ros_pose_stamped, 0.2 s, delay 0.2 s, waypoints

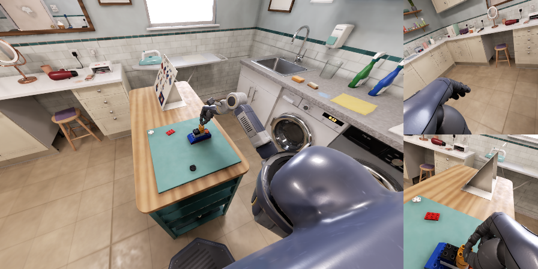R 562 -351 119, 10 41 -91, 99 -14 4, 0, tips 16 41 122, 17 52 123, 6 43 73, -10 40 65, -21 39 58. L 234 389 245, 35 -17 -92, -79 -58 -19, 96, tips 15 12 123, 21 -106 124, 4 -106 125, -13 -107 122, -28 -104 102. Base. Head -33 45. Camera 99 -45 592, 59 -39 -71, -55 -84 0
right_pose: {position: {x: 0.5623, y: -0.3506, z: 0.1189}, orientation: {x: -0.735, y: -0.644, z: -0.175, w: 0.123}}
right_gripper: {position: 0.0000}
right_thumb: {thumb_x: 0.0158, thumb_y: 0.0406, thumb_z: 0.1225}
right_index: {index_x: 0.0173, index_y: 0.0518, index_z: 0.1235}
right_middle: {middle_x: 0.0062, middle_y: 0.0435, middle_z: 0.0730}
right_ring: {ring_x: -0.0097, ring_y: 0.0401, ring_z: 0.0646}
right_little: {little_x: -0.0213, little_y: 0.0394, little_z: 0.0584}
left_pose: {position: {x: 0.2337, y: 0.3892, z: 0.2455}, orientation: {x: -0.866, y: 0.458, z: -0.199, w: 0.005}}
left_gripper: {position: 0.0960}
left_thumb: {thumb_x: 0.0150, thumb_y: 0.0120, thumb_z: 0.1231}
left_index: {index_x: 0.0211, index_y: -0.1056, index_z: 0.1242}
left_middle: {middle_x: 0.0040, middle_y: -0.1062, middle_z: 0.1253}
left_ring: {ring_x: -0.0126, ring_y: -0.1069, ring_z: 0.1215}
left_little: {little_x: -0.0282, little_y: -0.1044, little_z: 0.1022}
base: {forward: 0.0000, left: 0.0000, turn_left: 0.000}
head: {pan: -0.580, tilt: 0.791}

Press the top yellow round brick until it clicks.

right_pose: {position: {x: 0.5623, y: -0.3506, z: 0.1049}, orientation: {x: -0.732, y: -0.646, z: -0.173, w: 0.127}}
right_gripper: {position: 0.0014}
right_thumb: {thumb_x: 0.0148, thumb_y: 0.0367, thumb_z: 0.1239}
right_index: {index_x: 0.0156, index_y: 0.0575, index_z: 0.1255}
right_middle: {middle_x: 0.0063, middle_y: 0.0435, middle_z: 0.0742}
right_ring: {ring_x: -0.0096, ring_y: 0.0401, ring_z: 0.0653}
right_little: {little_x: -0.0214, little_y: 0.0394, little_z: 0.0591}
left_pose: {position: {x: 0.2338, y: 0.3899, z: 0.2453}, orientation: {x: -0.866, y: 0.458, z: -0.200, w: 0.005}}
base: {forward: -0.0002, left: -0.0002, turn_left: 0.000}
head: {pan: -0.573, tilt: 0.790}
